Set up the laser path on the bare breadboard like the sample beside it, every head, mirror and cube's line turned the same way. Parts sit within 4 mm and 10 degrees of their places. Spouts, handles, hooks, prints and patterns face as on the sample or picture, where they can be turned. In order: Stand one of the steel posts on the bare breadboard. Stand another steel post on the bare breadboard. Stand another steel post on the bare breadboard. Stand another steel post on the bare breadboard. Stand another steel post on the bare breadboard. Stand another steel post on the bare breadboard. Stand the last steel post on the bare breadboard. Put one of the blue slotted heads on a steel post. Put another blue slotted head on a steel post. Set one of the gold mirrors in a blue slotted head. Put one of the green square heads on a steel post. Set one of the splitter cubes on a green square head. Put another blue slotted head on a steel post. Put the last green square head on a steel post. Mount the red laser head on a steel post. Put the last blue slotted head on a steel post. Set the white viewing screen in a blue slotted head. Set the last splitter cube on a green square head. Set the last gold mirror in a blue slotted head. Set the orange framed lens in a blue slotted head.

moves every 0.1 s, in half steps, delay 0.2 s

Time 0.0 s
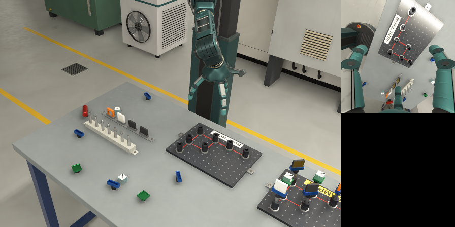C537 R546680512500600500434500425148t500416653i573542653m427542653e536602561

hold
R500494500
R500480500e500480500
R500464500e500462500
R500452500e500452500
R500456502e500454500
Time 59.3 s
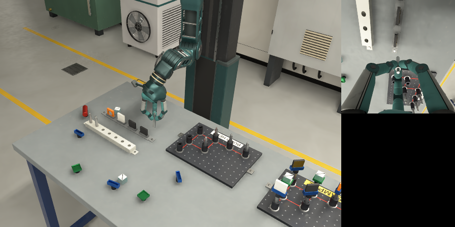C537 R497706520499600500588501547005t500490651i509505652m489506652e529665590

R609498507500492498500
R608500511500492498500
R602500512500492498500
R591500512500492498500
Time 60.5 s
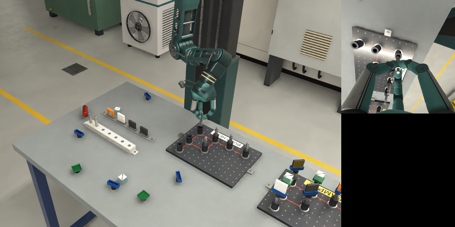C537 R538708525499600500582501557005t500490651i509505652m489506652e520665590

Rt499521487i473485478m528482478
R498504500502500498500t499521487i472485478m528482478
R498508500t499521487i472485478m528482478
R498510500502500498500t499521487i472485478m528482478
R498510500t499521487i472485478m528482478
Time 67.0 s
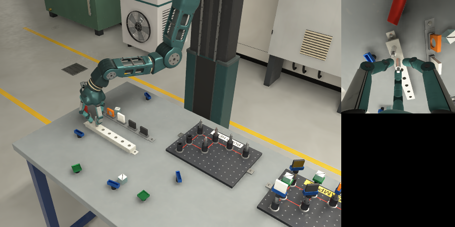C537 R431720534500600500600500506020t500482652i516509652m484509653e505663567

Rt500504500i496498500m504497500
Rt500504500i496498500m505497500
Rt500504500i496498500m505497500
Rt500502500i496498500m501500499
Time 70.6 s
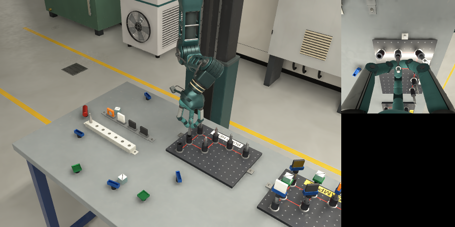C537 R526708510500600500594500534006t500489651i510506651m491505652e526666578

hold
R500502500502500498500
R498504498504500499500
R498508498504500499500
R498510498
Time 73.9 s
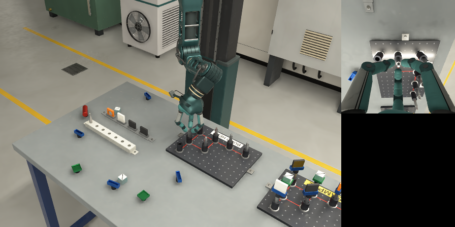C537 R526709510501600502594498534021t500481652i516509652m484509652e527666577

R420490523500506502500t500499500
R402498530500508500500
R394502532500508500500
R392504534500508502500
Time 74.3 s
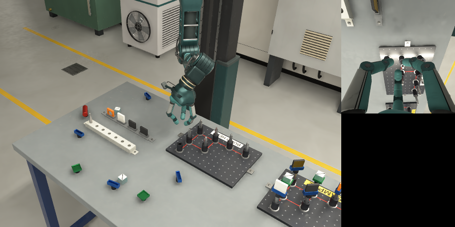C537 R513704514501600502595499530025t500479652i518511652m482510652e526666582

R392504532500508502500
R394502532500508502500
R392502532500508502500
R392502532499508504500
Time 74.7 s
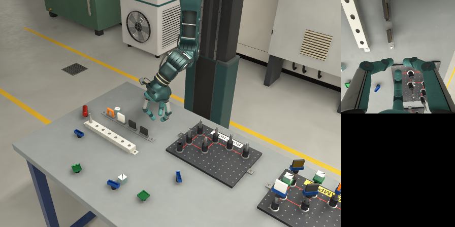C537 R490705520501600502597498525025t500479652i519511652m482510652e528666583

R392502532499510504500
R392502532500510502500
R390502531500508502500
R392502532500508502500
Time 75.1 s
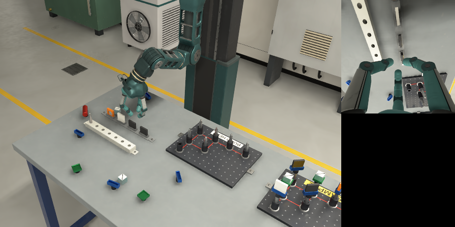C537 R468705527501600501598499518025t500479652i519511652m482510652e524666577

R392502532500508502500
R394502530500508502500
R401502529500508502500
R411502527500508502500
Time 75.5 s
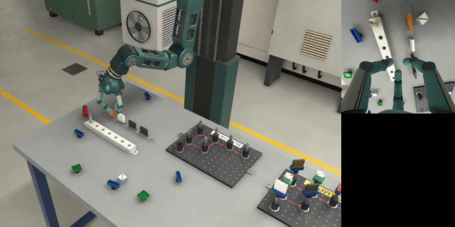C537 R445706534501600500599499512025t500479652i519511652m482510652e513665571

R426504522500506502500
R442514517500504502500
R464530509
R483544505
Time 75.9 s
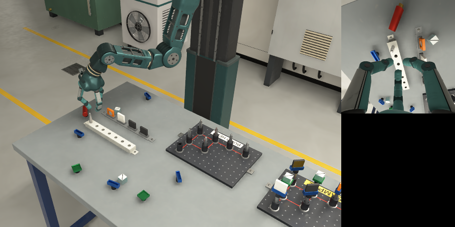C537 R427707539501600500600499507025t500479652i519511652m482510652e502662568

R495552503
R500548502
R502536500
R500522498500502500500
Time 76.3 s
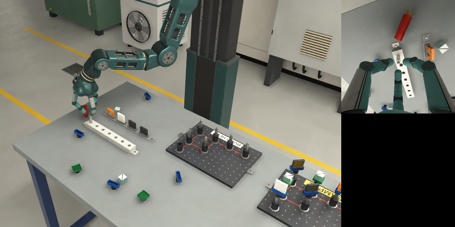C537 R423716540500600500600500507025t500479652i519511652m482510652e501662568

R500510498
R500502500
hold
hold
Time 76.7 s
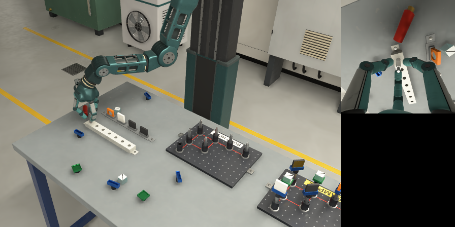C537 R423720540500600500600500506025t500479652i519511652m482510652e501662568

Rt500503500i497498500m503498500
Rt500504500i496498500m504498500
Rt500504500m504498500
Rt500504500i496498500m504498500
Rt500504500i496498500m504498500
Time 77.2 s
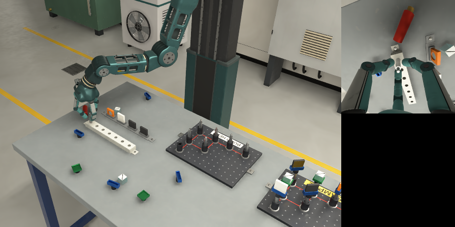C537 R423720540500600500600500506018t500482652i516509652m485508652e501662568

Rt500504500i496498500m504498500
Rt500504500i496498500m504497500
Rt500504500i496498500m504497500
Rt500505498i493496496m507496496
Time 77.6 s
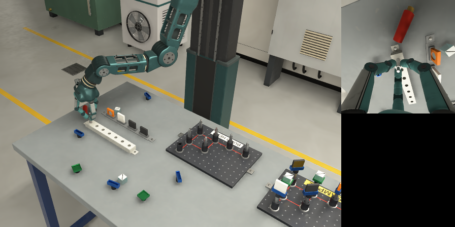C537 R423720540500600500600500506010t500487653i512507653m489506653e501662568

Rt500514492i482490488m518489487
Rt500522486i473484478m528484477
Rt500522485i472484477m528484476
R500496500m527484478
R500482500t500521486i473484478
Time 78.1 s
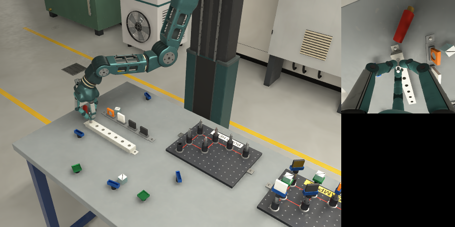C537 R423720540500600500600500506006t500489652i510506652m491505652e501662568

R502464498t500521487
R507450497
R518448491
R543462480
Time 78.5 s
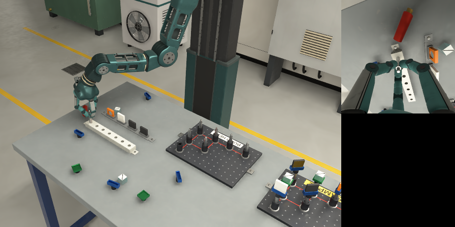C537 R424715540500600500600500506005t500489651i510506651m491505651e501662568

R570480467
R592492459500498500500
R603496455
R605496453
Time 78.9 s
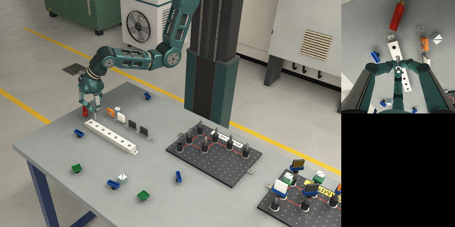C537 R434708535500600500600500506005t500489651i510506651m491505651e510664569

R603496451
R603496451
R603496453
R605496451
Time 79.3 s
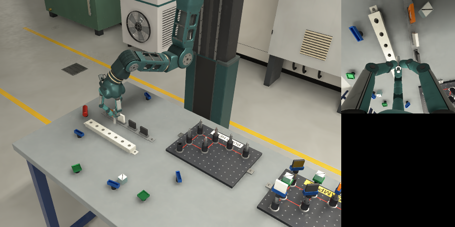C537 R456708525499600500600501507005t500489651i510506651m491505651e520666573

R605496451500498498500
R605496451
R605498453
R603496451
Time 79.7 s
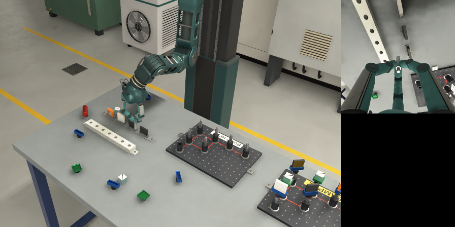C537 R479707515499600500600501508005t500489651i510506651m491505651e524666574

R601496451
R599496452
R592498457
R576504466
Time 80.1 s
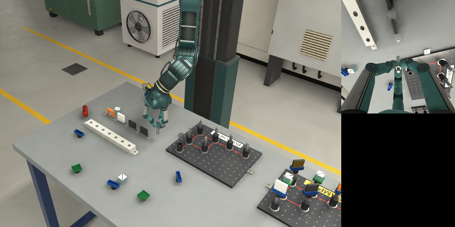C537 R500706505499600500600501508005t500489651i510506651m491505651e525666569

R556508474
R534512482
R516512491
R505508497498498498500
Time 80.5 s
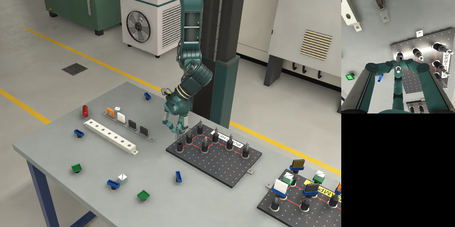C537 R515707499499600500600501508005t500489651i510506651m491505651e528665564

hold
hold
hold
R500500500502500500500
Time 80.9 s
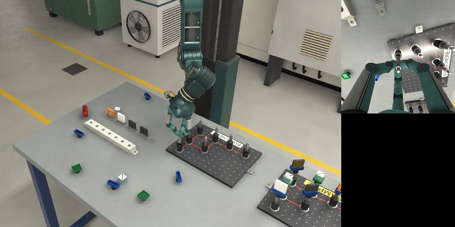C537 R516708498500600500600500509005t500489651i510506651m491505651e528665564

R500504500
R500508498504500499500
R500510498
R500510498
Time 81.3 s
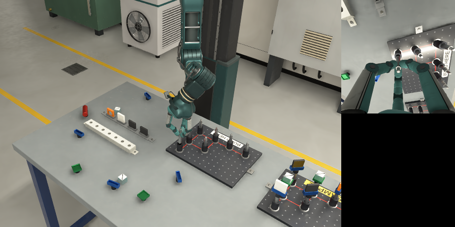C537 R516709498500600501600499509005t500489651i510506651m491505651e528665563

R500512502
R500512502
R500510500
R500510500
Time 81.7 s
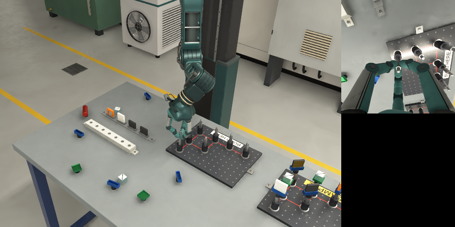C537 R516712498501600502600499509005t500489651i510506651m491505651e528665563

R500512500
R500512500
R500512500
R500512500
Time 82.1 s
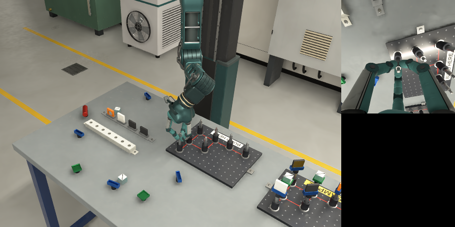C537 R516714498501600502600499508005t500489651i510506651m491505651e528665564

R500510500
R500510500
R500512500
R500512500
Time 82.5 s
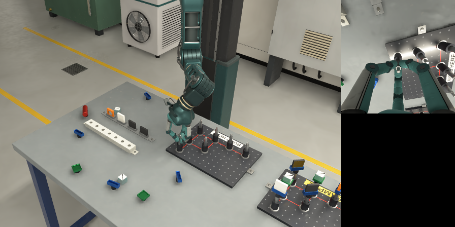C537 R516717498501600502600499508005t500489651i510506651m491505651e528665564

hold
R500500500
hold
hold
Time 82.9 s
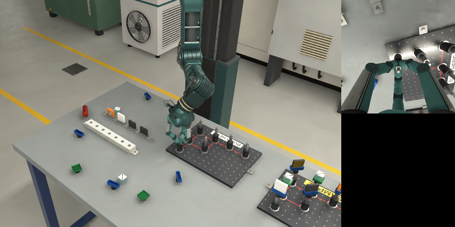C537 R516718498501600502600499509005t500489651i510506651m491505651e528665564

hold
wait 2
R500500500t500520488i474484479m526486480
Rt500510495i486492492m513493492
R500498500t500499500i499500500m501500500
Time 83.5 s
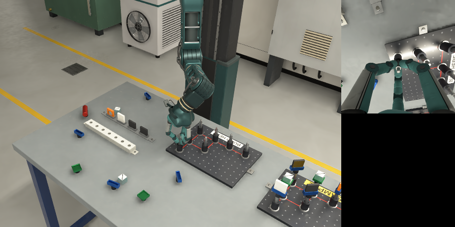C537 R516718498501600502600499509006t500489651i510506652m491505652e528665564

R500496500i501500500m499500500
R500494500t500499500i501501500m499501500
R500484500t500499499i501501499m499501499
R500470500t500497499i502501499m498501499
R498452500t500490500i508505500m491505500
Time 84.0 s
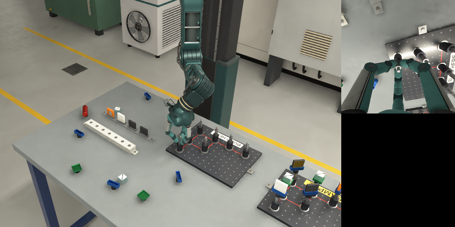C537 R516716498501600502600499508011t500486652i513507652m489507652e528665564

R494444501t500489501i510506501m489506501
R476456506500502500500t500491501
R453476511
R425496518500504500500
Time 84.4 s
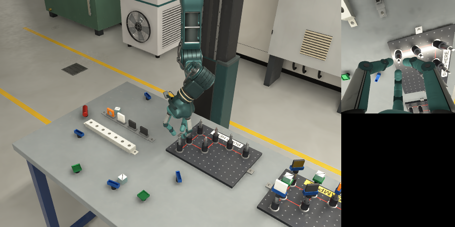C537 R514706498501600502600499508032t500475652i521512652m479512652e527665563

R406508522500506502500
R395514526500506502500
R393514526500504502500
R393514526500504500500
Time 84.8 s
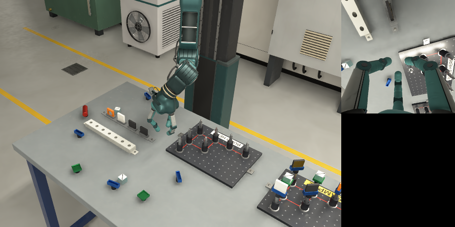C537 R496707503501600501600499505035t500474652i523513653m478513653e524665566

R393514526500506502500
R391514526500506502500
R393512524500506502500
R391512524500506502500
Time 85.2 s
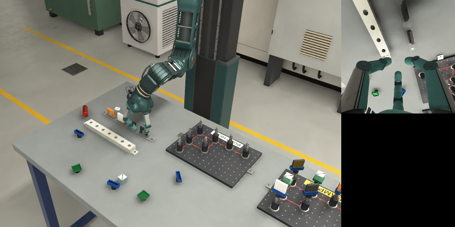C537 R473710508501600501600499501035t500474652i523513653m478513653e519665565

R393514526500506502500
R393512524
R393512524500506502500
R393512524498506502500
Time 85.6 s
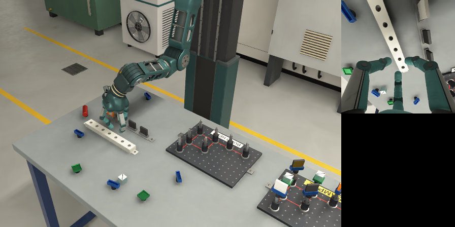C537 R451712513501600501600499497035t500474652i523513653m478513653e511663561

R393512526498506502500
R397512525500504502500
R406512522499504504500
R423510518500504502500
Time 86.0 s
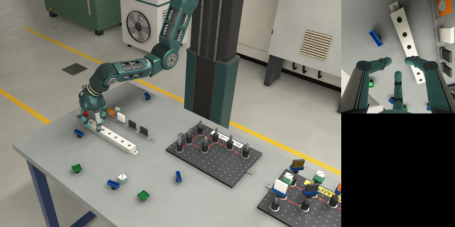C537 R428715518501600500600499493036t500474652i523513653m478513653e497658557

R440506513500504502500
R460502508
R475502505
R489504502
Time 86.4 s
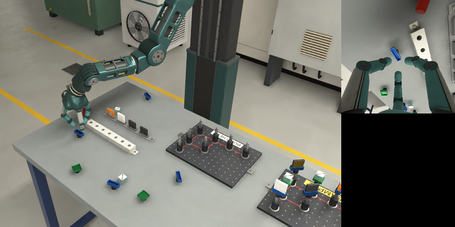C537 R415717521501600500600499491036t500474652i523513653m478513653e488653555

R498506502
hold
R500502500
hold
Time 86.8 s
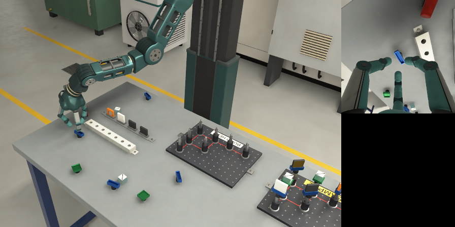C537 R413718521500600500600500491036t500474652i523513653m478513653e487652554

hold
R500510500
R502522500
R502534500500502500500
R502538498
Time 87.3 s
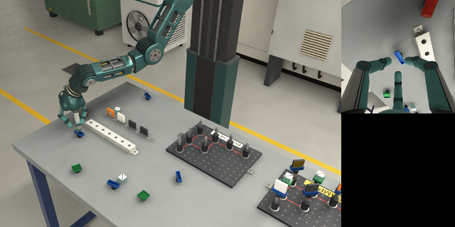C537 R413719521500600500600500491036t500474652i523513653m478513653e486652554

R500534498
R500524500
R500512500
hold
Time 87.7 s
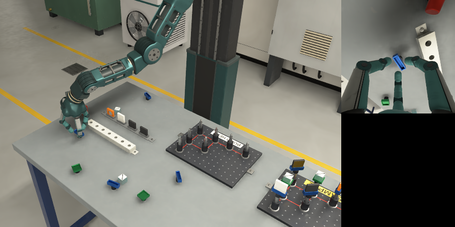C537 R414726521500600500599500490036t500474652i523513653m478513653e485651553

R500500500
hold
Rt500502500i497498500m503498500
Rt500504500i495497500m505497500
hold
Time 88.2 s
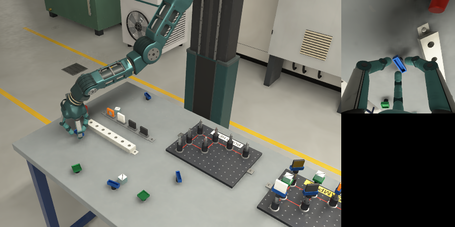C537 R414727521500600500599500490035t500474652i522513653m478513653e485651553

Rt500504501i495497500m505497500
Rt500504501i495497500m505497500
Rt500505500i495497500m505497500
Rt500506500i499499500m505497500
